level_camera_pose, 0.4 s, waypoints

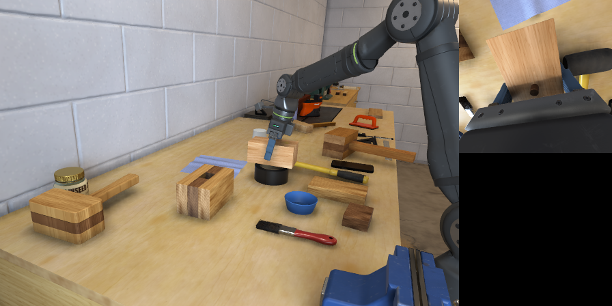R 149 325 1015, -19 98 8, 38 0 93, 80. Camera 1318, 1 31 95, 100 -3 0
R537581504481598508538500593080

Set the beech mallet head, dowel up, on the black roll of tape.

R537584504481598508538500593070
